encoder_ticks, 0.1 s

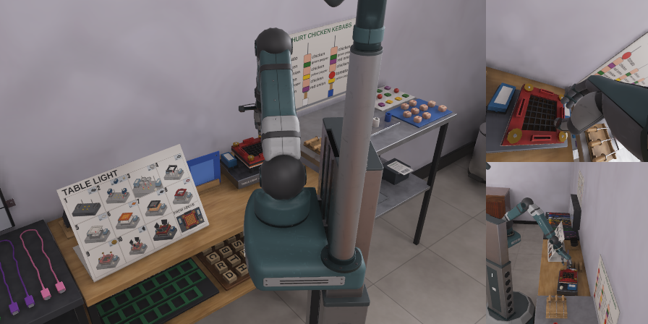R joints 88 40 99 3 0, 100 -624 206, 0 -3 -100, 4 -100 3, 31, tips 15 23 124, 24 70 125, 7 70 125. Torso joints 733. Base. Camera 134 893 1033, 2 -84 -54, -100 0 -3
3046,2498,3179,2077,2050,31,15,23,124,24,70,125,7,70,125,733,0,0,2048

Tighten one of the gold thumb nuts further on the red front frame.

3046,2498,3179,2077,2050,31,15,23,124,24,70,125,7,71,125,733,0,0,2048
